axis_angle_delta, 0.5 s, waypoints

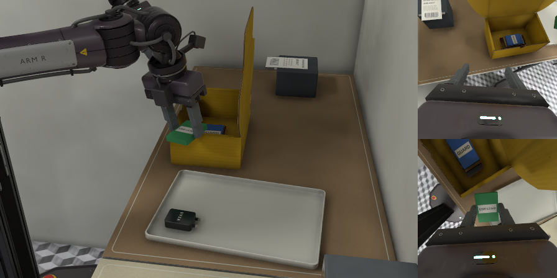R 364 -136 122, 20 6 -98, 77 -63 12, 49. L 320 212 159, 58 -33 -74, -50 -87 0, 83. Base. Camera 336 -977 593, 7 86 -51, 100 -9 -1

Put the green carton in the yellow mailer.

right position: 5.4 12.7 -0.9; rotation: -0.09 -0.04 1.00 22.3; gripper: 4.7
left position: 0.2 0.0 -0.1
base: 0.0 0.0 0.0
